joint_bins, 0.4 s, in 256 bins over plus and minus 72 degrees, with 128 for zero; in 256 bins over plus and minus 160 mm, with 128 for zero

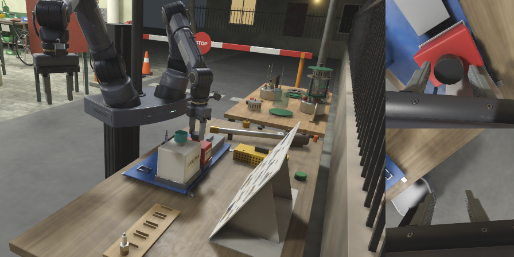R joints 38 11 -3 82 -15 73 -28, 351 -540 336, 0 0 -100, -17 -99 0, 48. L joints -59 65 -40 89 27 49 90, 450 -57 146, 0 0 -100, 97 -25 0, 60. Torso joints 581. Base. Camera 1231 -898 592, -65 68 -35, 70 71 7

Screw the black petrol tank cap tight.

128 128 128 128 128 128 128 111 128 128 128 128 128 128 130 118 128 128 128 128
